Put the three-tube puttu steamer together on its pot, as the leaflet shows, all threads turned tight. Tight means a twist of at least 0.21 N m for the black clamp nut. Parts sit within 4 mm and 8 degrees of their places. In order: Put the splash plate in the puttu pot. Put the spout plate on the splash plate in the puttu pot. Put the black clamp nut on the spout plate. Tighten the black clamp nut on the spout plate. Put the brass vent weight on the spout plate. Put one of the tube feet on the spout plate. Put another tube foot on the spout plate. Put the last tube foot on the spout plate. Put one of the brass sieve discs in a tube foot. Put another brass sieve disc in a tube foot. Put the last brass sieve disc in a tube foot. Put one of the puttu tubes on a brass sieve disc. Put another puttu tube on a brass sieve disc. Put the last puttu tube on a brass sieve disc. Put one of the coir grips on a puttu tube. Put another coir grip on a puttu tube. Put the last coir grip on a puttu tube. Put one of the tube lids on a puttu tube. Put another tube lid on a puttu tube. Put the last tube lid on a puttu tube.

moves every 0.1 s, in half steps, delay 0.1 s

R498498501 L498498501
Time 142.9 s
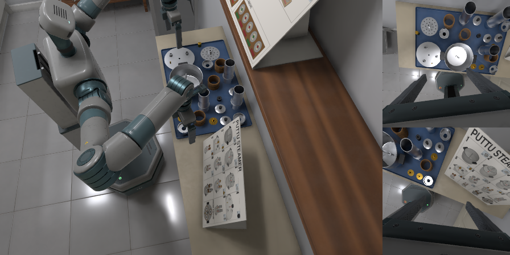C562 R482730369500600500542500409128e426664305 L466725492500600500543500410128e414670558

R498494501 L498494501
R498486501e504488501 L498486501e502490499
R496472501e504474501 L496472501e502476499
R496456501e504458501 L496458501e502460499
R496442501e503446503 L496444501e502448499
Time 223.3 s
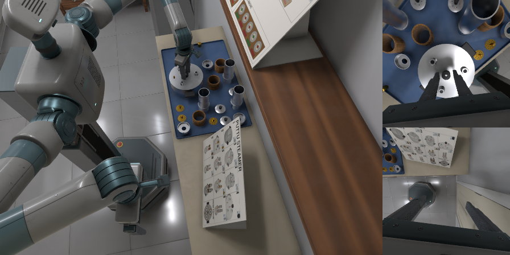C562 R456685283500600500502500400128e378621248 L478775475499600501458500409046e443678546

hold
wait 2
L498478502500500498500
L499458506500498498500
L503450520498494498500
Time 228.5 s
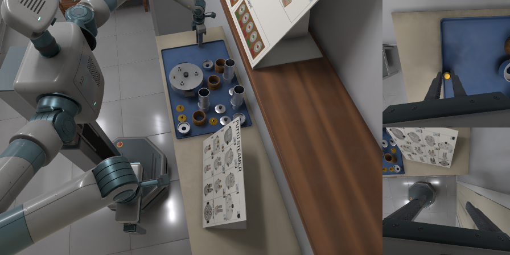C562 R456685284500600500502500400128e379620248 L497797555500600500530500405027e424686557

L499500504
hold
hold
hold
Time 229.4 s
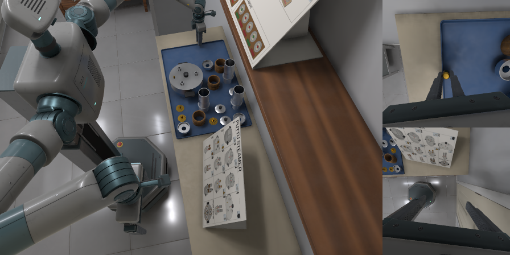C562 R456685284500600500502500400128e379620248 L496792554500600500533500406022e420683559

L452442390500462500500
L443446373500456500500e475478512
L440448367500452500500e483478509
L440450365498450500500
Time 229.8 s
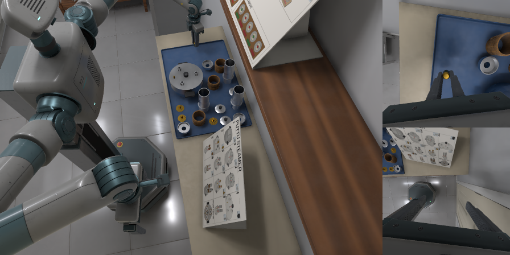C562 R456685284500600500502500400128e379620248 L489783537501600501551501414022e415680561

L438450365498450502500
L438450365498450502500
L438448365498452502500
L440450365498452500500
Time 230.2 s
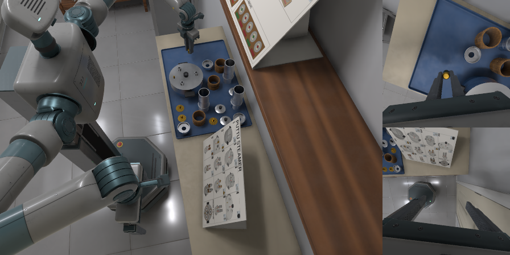C562 R456685284500600500502500400128e379620248 L481775516500600502572501431022e416678561

L440450363498452500500
L440452363498450500500e555492476
L438456365498450500500e564492470
L441460373498454502500e572494465
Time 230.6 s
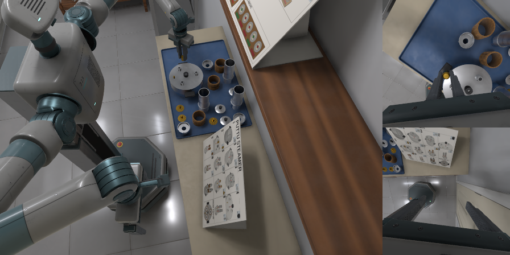C562 R456685283500600500502500400128e379620248 L472768495500600501588500452022e423677558

L447468384498458500500e573498461
L456480405498464502500e569504460
L463496425498472500500e558506465
L474512449498480500500
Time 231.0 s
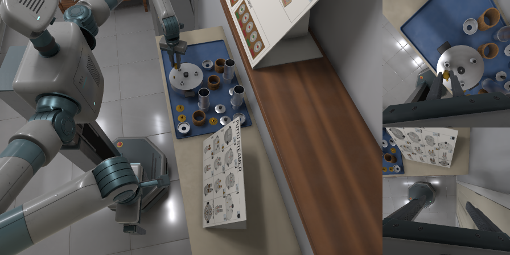C562 R456685283500600500502500400128e379620248 L464763477500600501596500473022e434677553

L484524470
L492524487
L495522495
hold
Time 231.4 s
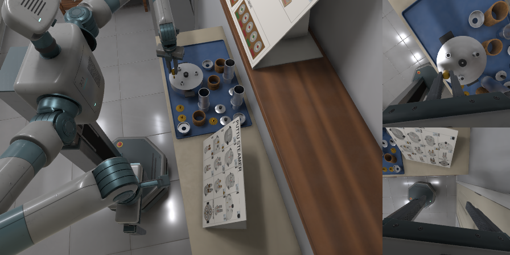C562 R456685283500600500502500400128e379621248 L462766472500600501598500479022e437679551

L498506500
hold
hold
hold
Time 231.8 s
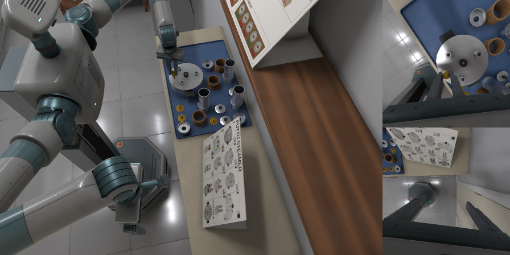C562 R456685283500600500502500400128e379621248 L462768472500600500598500479022e437680550

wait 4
L498500500
L500500498
L499504496
L499506496
L498510498
L498512500
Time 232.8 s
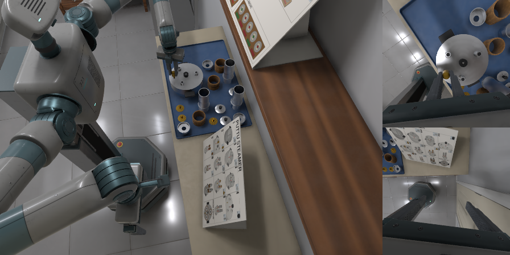C562 R456685283500600500502500400128e379621248 L462769472500600500598500479022e437680550

L498512500
L498512500
L498512500
L498512500
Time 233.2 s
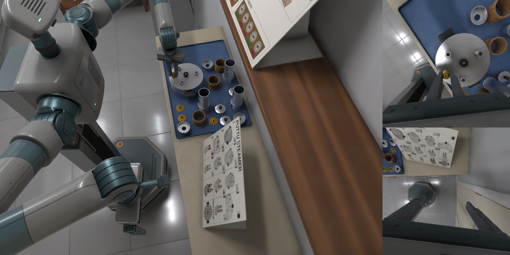C562 R456685283500600500502500400128e379621248 L462771472500600500598500479022e438682550

L498512500
L498512500
L498510500
hold
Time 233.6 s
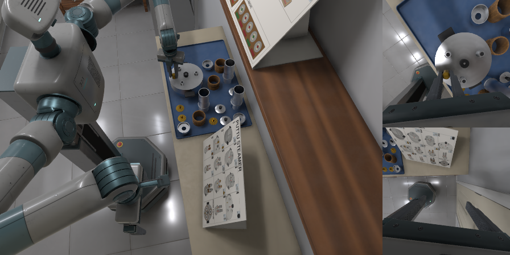C562 R456685283500600500502500400128e379621248 L462773471500600500598500479022e438683549

hold
hold
L496500501500500500518
hold
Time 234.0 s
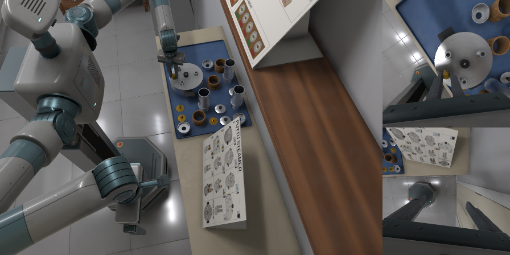C562 R456685283500600500502500400128e379621248 L462774471500600500598500479022e438683549

hold
L498498502
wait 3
L498474500
L498454500
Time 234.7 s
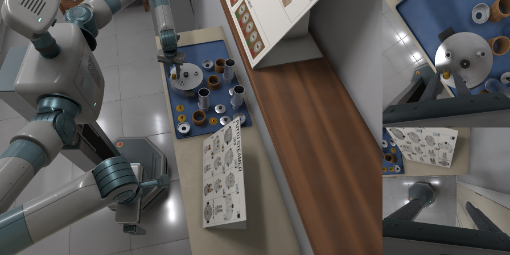C562 R456685283500600500502500400128e379621248 L462773472500600500598500479040e438683549

L498454500
L498470500
hold
hold
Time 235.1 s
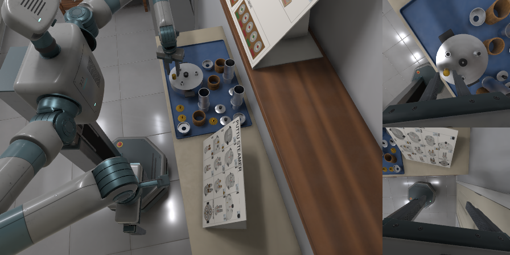C562 R456685283500600500502500400128e379621248 L462768472500600500598500479040e437681550

hold
hold
L500490486498500498539
L503482467
L509488436e562496453
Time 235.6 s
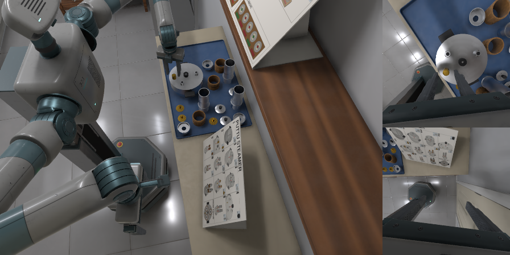C562 R456685283500600500502500400128e379621248 L462767470500600500598500479079e438680549

L515502409e590506426
L520516386e611516399
L522526372
L523528365
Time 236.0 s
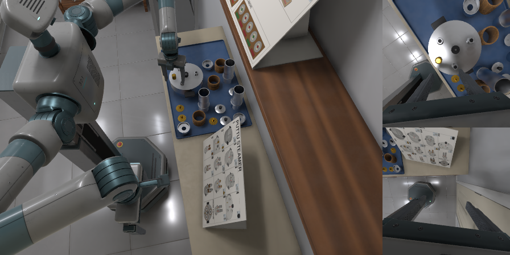C562 R456685283500600500502500400128e379620248 L465768457500600500598500479079e449681541

L523528363
L523528363
L523528363e580534365
L523530363e570532367
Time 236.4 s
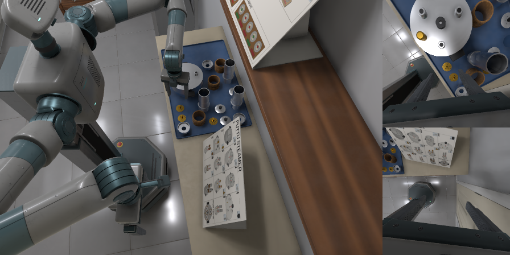C562 R456685283500600500502500400128e379620248 L470773433500600500598500479079e469688516

L523528365e559530366
L522528374e548530374
L518526386
L515530407
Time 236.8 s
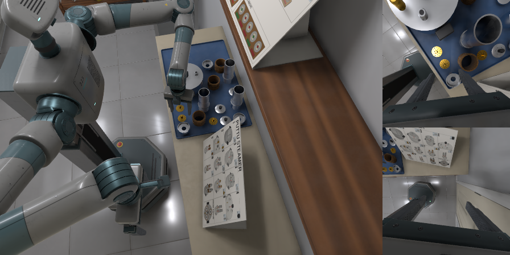C562 R456685283500600500502500400128e379620248 L474777415500600500598500479079e476691500

L510534430
L508538454
L503538475
L503530490
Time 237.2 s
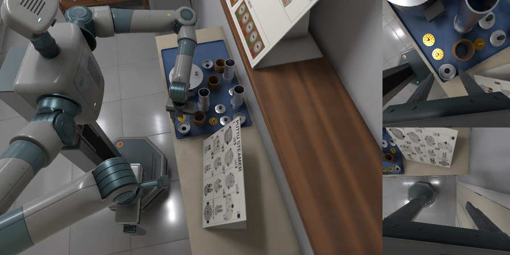C562 R456685283500600500502500400128e378620248 L476783403500600500598500479079e480697486

L500522498
L498512500
L498506500
hold
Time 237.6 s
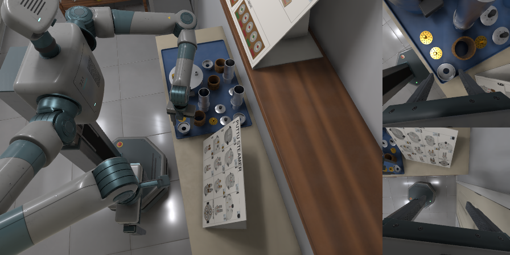C562 R456685283500600500502500400128e378620248 L476786403500600500598500479079e479699486

hold
hold
L498524502
L498548502500500502500
L498560502
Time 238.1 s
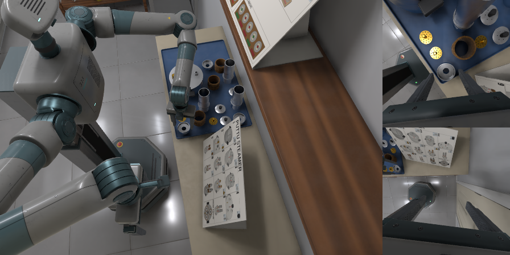C562 R456685283500600500502500400128e379620248 L476788402500600500598500479079e479701485

L498554502
L498534502
hold
hold
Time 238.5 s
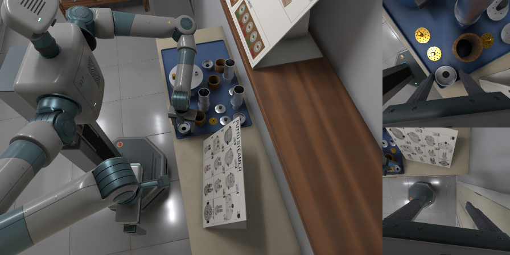C562 R456685283500600500502500400128e379620248 L476796402499600500598501479079e478705485

L498500502
hold
hold
L498498502500500498472
hold
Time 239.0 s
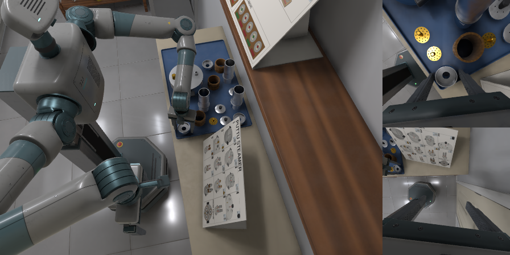C562 R456685283500600500502500400128e379620248 L476796403499600500598501479075e478706485

hold
hold
hold
hold
L499478506
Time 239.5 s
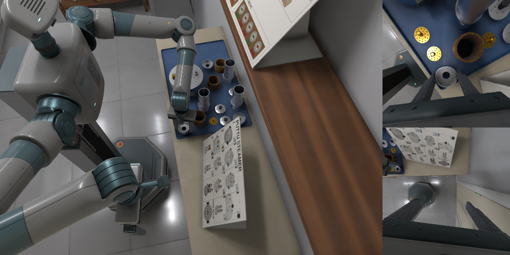C562 R456685283500600500502500400128e379620248 L476796403500600500598500479063e478706485

L498458512502500502500
L498434531502498500500
L495424551e501446550
L495422579500496500500e491440580
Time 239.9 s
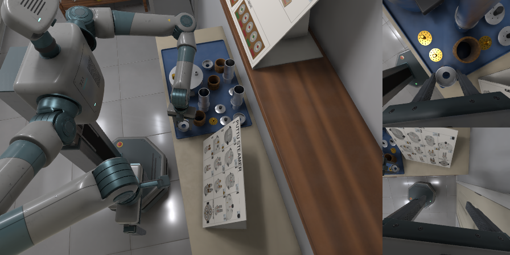C562 R456685283500600500502500400128e379620248 L476789406500600500598500479063e478701488

L494426602500494502500e481438604
L495432618500494502500e470440613
L496436624500494502500
L494440626500494502500
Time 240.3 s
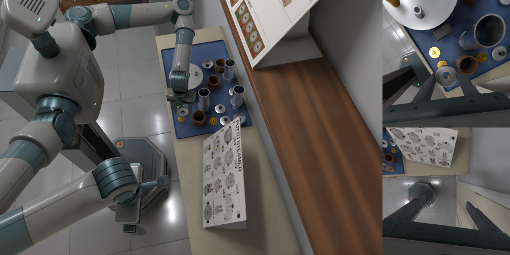C562 R456685283500600500502500400128e379620248 L475778422500600500598500482063e474691505

L494440626502494500500
L494442626502494500500
L494442624502494500500
L495448616500494500500
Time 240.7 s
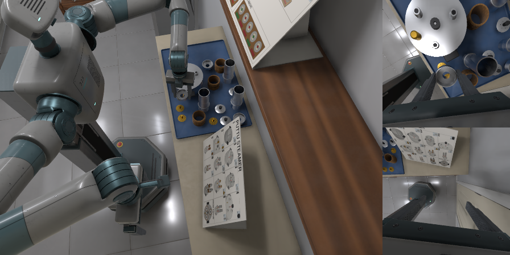C562 R456685283500600500502500400128e378620248 L475769442500600500599500485063e464684524

L493452606500494500500e427458593
L495466592
L495482579502496502500
L496504555
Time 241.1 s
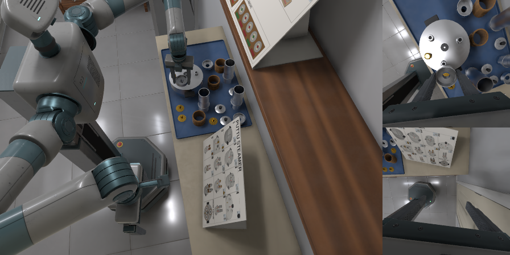C562 R456685283500600500502500400128e379620248 L474763456500600500599500488063e455679535

L497518535
L498522516500498500500
L499520506
hold
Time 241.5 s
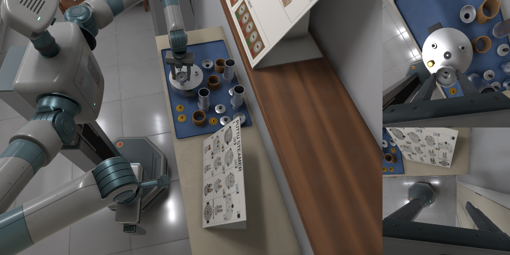C562 R456685283500600500502500400128e379620248 L474766461499600500599501489063e450680540

L498506502
hold
hold
hold
hold
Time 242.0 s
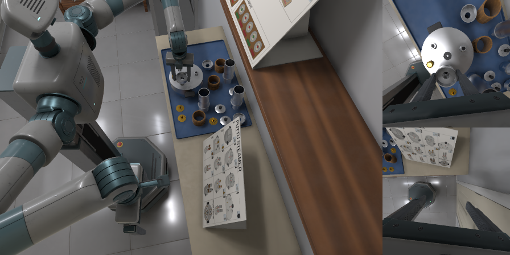C562 R456685283500600500502500400128e379620248 L474767461499600500599501489063e450681540

L496502501500500498500
L496506501
L496510501
L498510500
L498512500
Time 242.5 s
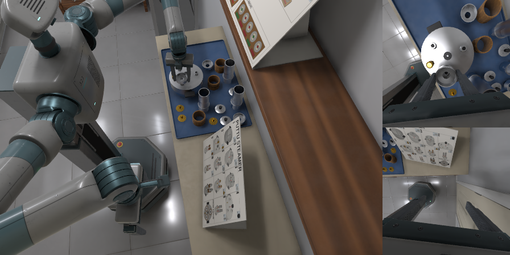C562 R456685283500600500502500400128e379620248 L474768461500600500599500489063e450681540

L498512500
L498512500
L498512500
L498512500
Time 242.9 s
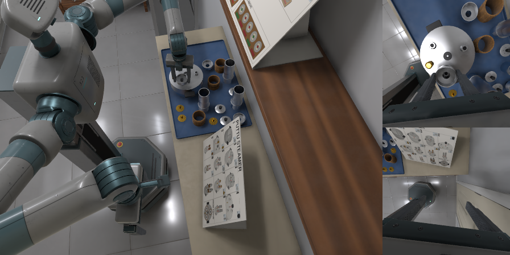C562 R456685283500600500502500400128e379620248 L474770461500600500599500489063e450683540

L498512500
L498510500
L496510503
hold
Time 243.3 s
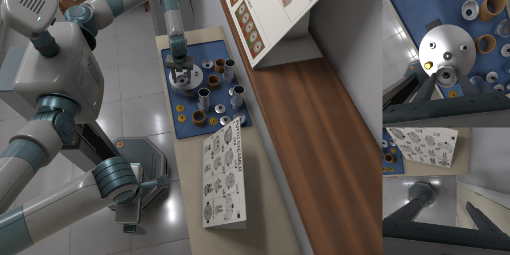C562 R456685283500600500502500400128e379620248 L474772461500600500599500489063e450684540

L496504503
hold
hold
hold
L498500500500500500516
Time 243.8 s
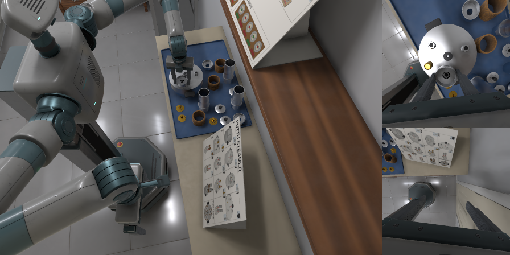C562 R456685283500600500502500400128e379620248 L474773461500600500599500489063e450684540

hold
hold
hold
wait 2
L498474502
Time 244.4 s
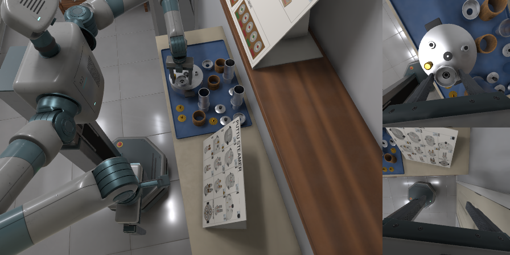C562 R456685283500600500502500400128e379620248 L474773461500600500599500489079e450684540

L500450500e501470504
L507432493498496500500e506458499
L517432479498492500500
L538446458498482500500
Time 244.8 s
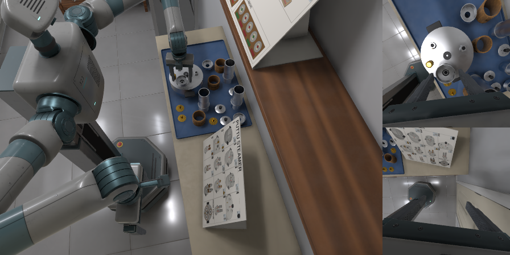C562 R456685283500600500502500400128e379620248 L475765460500600500600500491079e450679540

L562462437500474500500
L583476419500466500500
L598486409500460500500
L606492408500456500500
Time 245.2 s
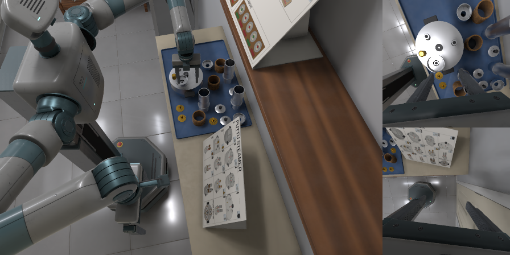C562 R456685283500600500502500400128e379620248 L486760449500600500600500507079e461678529

L610496409500456498500e572502397
L615496415500456498500e567498393
L618498418500456498500e561502392
L620508424500456498500
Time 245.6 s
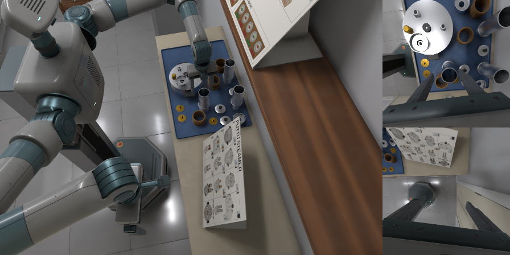C562 R456685283500600500502500400128e379620248 L502760437499600500596501527079e469678517

L621518430500456498500
L622534436499456496500
L621544442499458496500
L622554448499458496500
